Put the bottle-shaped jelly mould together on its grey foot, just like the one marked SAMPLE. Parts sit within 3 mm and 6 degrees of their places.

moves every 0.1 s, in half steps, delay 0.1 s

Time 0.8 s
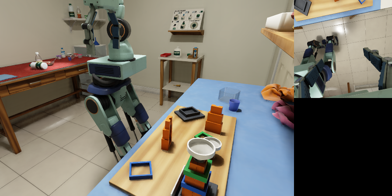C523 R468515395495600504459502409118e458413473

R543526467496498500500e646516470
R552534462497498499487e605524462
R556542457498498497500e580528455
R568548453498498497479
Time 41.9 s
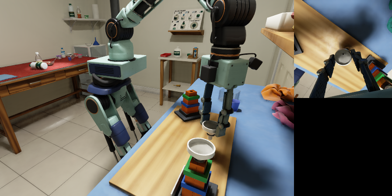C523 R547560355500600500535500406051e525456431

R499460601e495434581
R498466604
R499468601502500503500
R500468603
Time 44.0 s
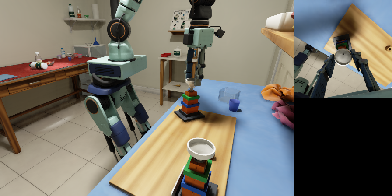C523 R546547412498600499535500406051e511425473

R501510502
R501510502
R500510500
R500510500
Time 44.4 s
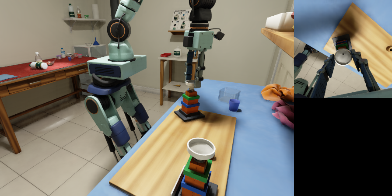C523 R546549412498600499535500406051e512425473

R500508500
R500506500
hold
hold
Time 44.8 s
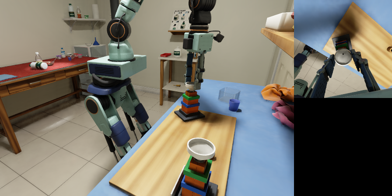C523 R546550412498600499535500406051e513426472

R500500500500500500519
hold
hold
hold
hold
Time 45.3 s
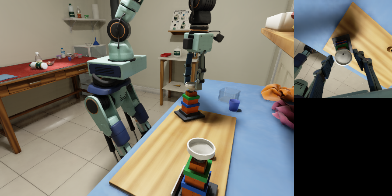C523 R546550412498600499535500406069e513426472

hold
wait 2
R500486500
R498468501
R490452508
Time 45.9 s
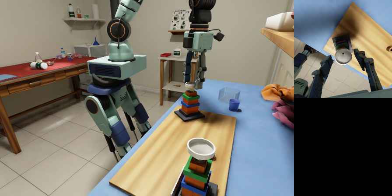C523 R546548412498600499535500406070e512426473

R478446519
R463448532
R451458543
R452468541
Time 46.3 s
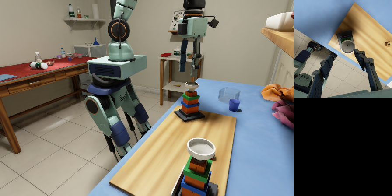C523 R540537417499600499535499406070e500419476

R458476535
R469484526
R480490518
R491496509
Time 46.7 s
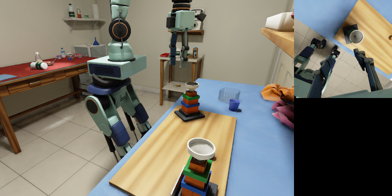C523 R531532424499600498535499406070e481414477

hold
R500500500
hold
hold
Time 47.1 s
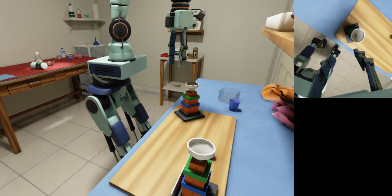C523 R531532425498600499535499406070e479414477

hold
hold
hold
hold
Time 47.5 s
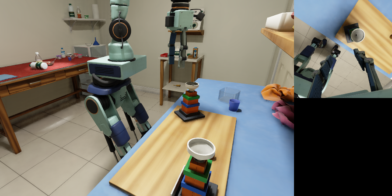C523 R531532425498600499535500406070e479414477

hold
hold
hold
hold
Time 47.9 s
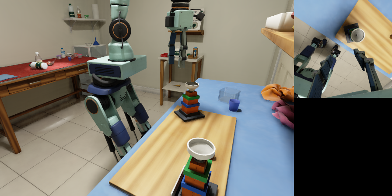C523 R531532425498600499535500406070e479414477

done
